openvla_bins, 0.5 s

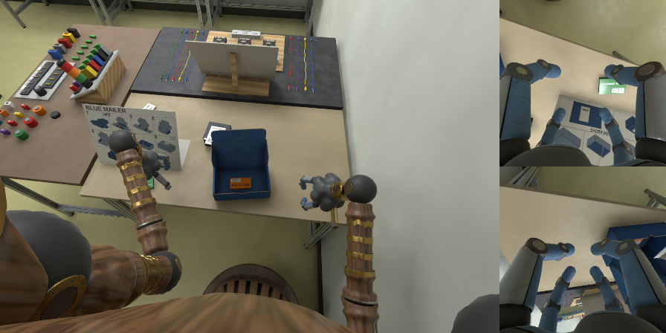R 238 105 913, -23 15 96, -70 -71 -6, 48, tips 0 -33 178, 33 0 179, 0 34 179, -34 0 179. L -402 53 997, 1 46 89, -55 74 -38, 109, tips 0 64 179, 64 0 178, 0 -64 179, -64 0 179. Base. Camera 1019, 0 -50 -87

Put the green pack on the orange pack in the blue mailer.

128 128 128 128 128 128 62 128 128 128 128 128 128 128 128 128 128 128 128 55 119 158 120 124 121 142 128 128 128 128 128 128 128 128 128 128 128 128 128 128 128
